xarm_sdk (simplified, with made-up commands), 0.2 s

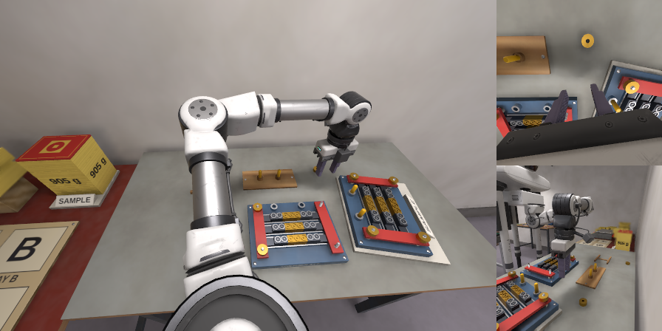R 635 -332 97, -1 0 -100, 13 -99 0, 43. Base. Camera 250 -12 552, 70 -11 -71, -15 -99 0
arm.set_servo_cartesian([634.5, -331.9, 97.5, 179.9, 0.6, 7.6])
arm.set_gripper_position(330)
base.move(0.0, 0.0, 0.0)

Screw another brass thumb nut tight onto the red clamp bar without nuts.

arm.set_servo_cartesian([695.1, -352.2, 88.5, 179.8, 0.1, 12.1])
